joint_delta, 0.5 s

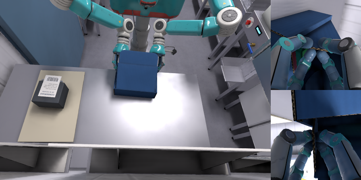R joints 92 34 -112 121 24 -88 92, 481 -126 998, 84 -8 -54, 48 60 65, 3, tips 0 -10 122, 5 0 123, 0 6 120, -9 0 123. L joints 80 30 -96 119 -163 90 163, 472 57 1002, 83 -6 -55, 41 74 53, 10, tips 0 14 123, 15 0 122, 0 -9 123, -11 0 121. Torso joints 533. Base. Camera 920 -84 1649, -45 6 -89, -3 100 8

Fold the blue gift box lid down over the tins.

R499497499495503502496497t500515490i471502476m500476481r531502474 L552629486652557494431593t500546500i549500501m500448501r443500500
